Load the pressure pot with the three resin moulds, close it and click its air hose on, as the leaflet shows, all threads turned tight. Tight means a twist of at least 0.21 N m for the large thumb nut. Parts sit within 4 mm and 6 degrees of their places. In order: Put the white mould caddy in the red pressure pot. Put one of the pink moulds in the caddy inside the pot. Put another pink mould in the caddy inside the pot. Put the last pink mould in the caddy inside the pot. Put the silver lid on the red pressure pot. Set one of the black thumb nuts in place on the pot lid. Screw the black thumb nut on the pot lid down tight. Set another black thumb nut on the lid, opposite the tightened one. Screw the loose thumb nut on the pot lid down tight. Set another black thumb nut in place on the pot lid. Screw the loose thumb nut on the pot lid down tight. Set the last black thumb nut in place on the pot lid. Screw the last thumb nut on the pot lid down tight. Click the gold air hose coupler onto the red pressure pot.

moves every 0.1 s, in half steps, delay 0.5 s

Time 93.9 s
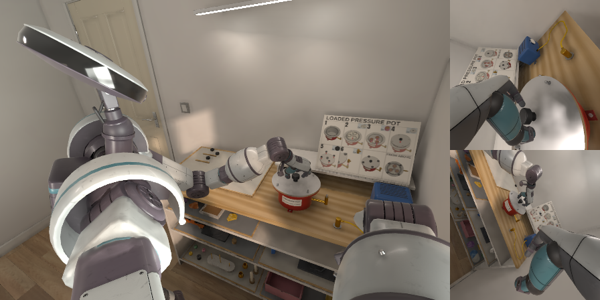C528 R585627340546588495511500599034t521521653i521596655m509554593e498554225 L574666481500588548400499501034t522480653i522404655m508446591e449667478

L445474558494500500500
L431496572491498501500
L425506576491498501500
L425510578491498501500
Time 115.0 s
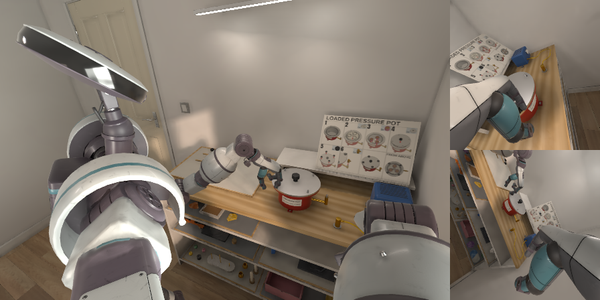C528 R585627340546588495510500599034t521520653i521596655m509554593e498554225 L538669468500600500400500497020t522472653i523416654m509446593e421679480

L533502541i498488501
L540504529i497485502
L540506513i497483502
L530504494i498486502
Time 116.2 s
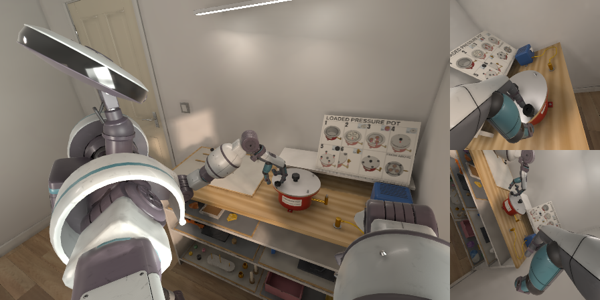C528 R585627340546588495511500599034t521520653i521596655m509554593e498554225 L546669476500600500400500497025t522472653i521406655m509446593e425675482

L470502506i501508499
L484502519i499499500
L494502528i499495500
L506500534i499495501
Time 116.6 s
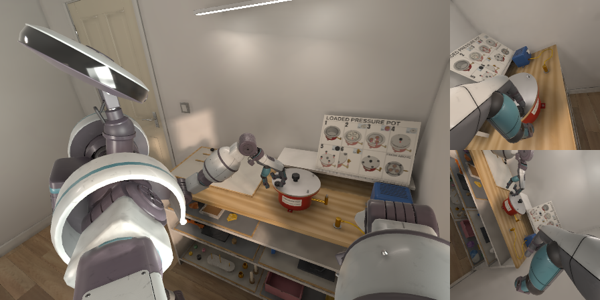C528 R585627340546589495511500599034t521521653i521596655m509554593e498554225 L541669468500600500400500497023t522472653i522410655m509446593e422678479

L515500540
L524500544i498494501
L533502543i498488502
L540506530i497485502
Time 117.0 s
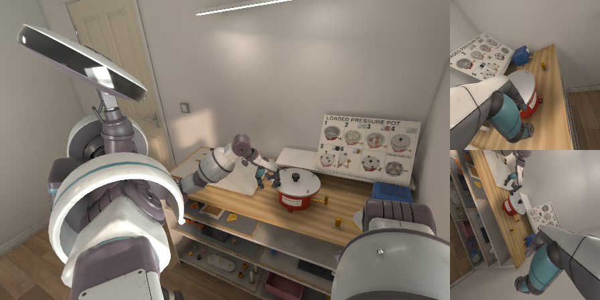C528 R585627341546588495510500599034t521521653i521596655m509554593e498554225 L537669472500600500400500497021t522472653i523415654m509446593e418679481

L541506516i497481503
L539504494i497484501
L531498482i499497500
L520498471i501505499
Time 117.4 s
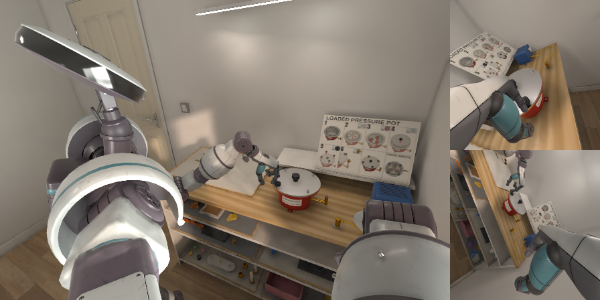C528 R584626340547588495510500599034t521520653i521596655m509554593e498554225 L539669478499600500400500497016t522472653i524424653m509446593e419677483

L511500472
L505500481i501505500
hold
hold
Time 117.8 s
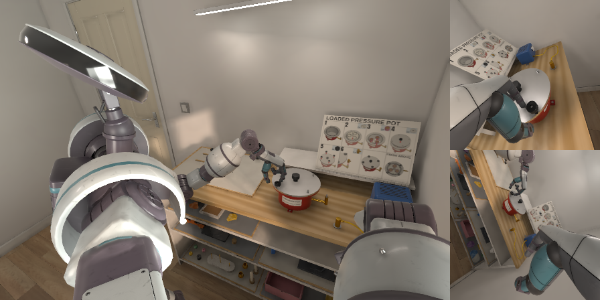C528 R585627340546589495511500599034t521521653i521596655m509554593e498554225 L548669479499600500400499497026t522472653i521405655m509446593e426675483

hold
hold
L501500498
hold
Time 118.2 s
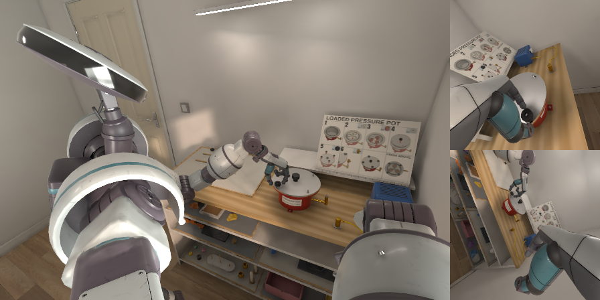C528 R585627340546588495511500599034t521521653i521596655m509554593e498554225 L549669475499600500400499497023t522472653i522411655m509446593e428675481

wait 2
Li500502500
Lt499496500i500506500
hold
Li501506500
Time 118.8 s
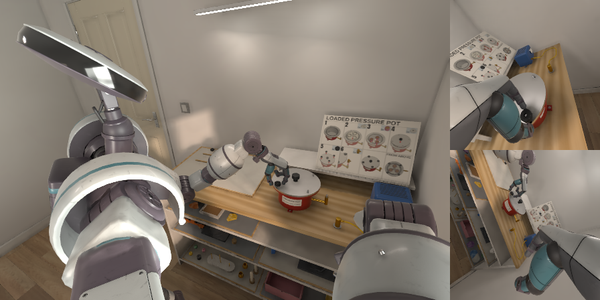C528 R585627340546588495511500599034t521521653i521596655m509554593e498554225 L549669475499600500400499497023t522472653i522412655m509446593e428675481

Lt500496500i500501500
hold
Lt500496500
Li501506499
Lt501488497i502517496m500500497
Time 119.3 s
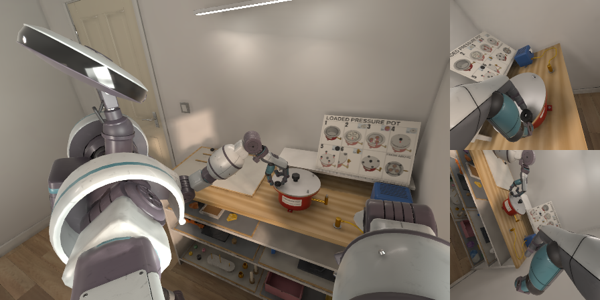C528 R585627340546588495511500599034t521521653i521596655m509554593e498554225 L549669475499600500400499497017t521468653i523416655m509446593e428675481

Lt502478493i504526492m500501496
L500500500500504500500t503475491i505528490
L500500500500528500500t503474491i505529490m500500496
L500500500500556500500t503474492m500500496
L498500499498572499500m500500496
L499500497497572501500t499475492m500500496e516470536
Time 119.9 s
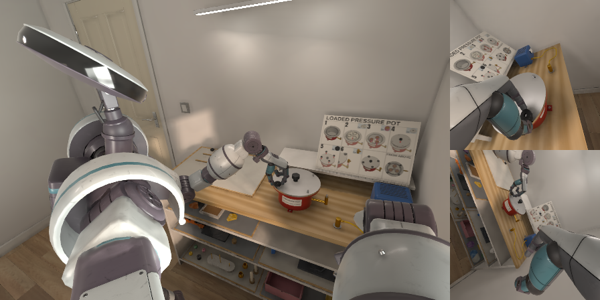C528 R585627340546588495511500599034t521521653i521596655m509554593e498554225 L549669475499600500400499497012t521465653i523419655m509446590e428675481

L500500496497548501500
Lt494476492m500500496
hold
Lm500499497
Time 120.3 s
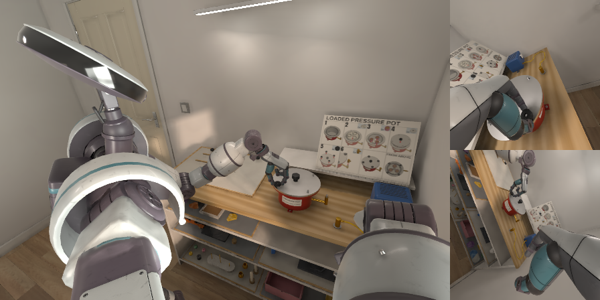C528 R585627341546588495510500599034t521521653i521596655m509554593e498554225 L549669476500600501404500527011t527464653i523419655m509446586e428671488

hold
hold
L498500495499532502500t495475492m500499499
L498500495500558500500
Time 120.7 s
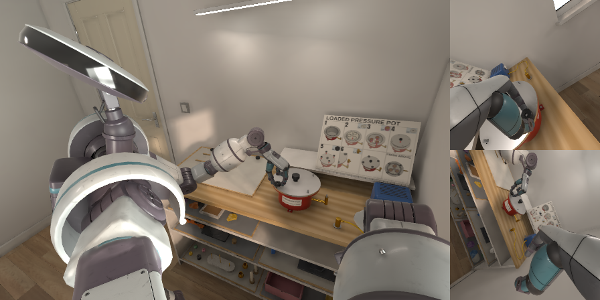C528 R585627341546589495511500599034t521521653i521596655m509554593e498554225 L550669475500600501411500546011t526464653i523419655m509446582e430669490

L499498497500550500500
hold
hold
hold
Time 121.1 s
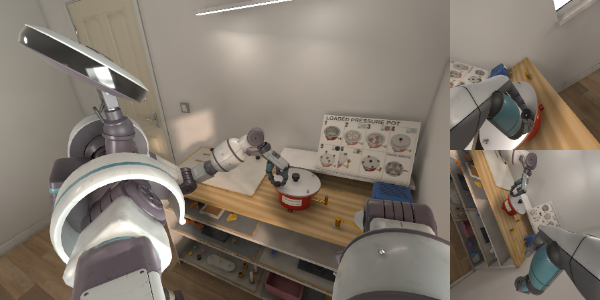C528 R585627341546588495511500599034t521521653i521596655m509554593e498554225 L549669475500600500412500547012t525464653i523419655m509445580e430669490

hold
hold
L500500500500500500500
hold
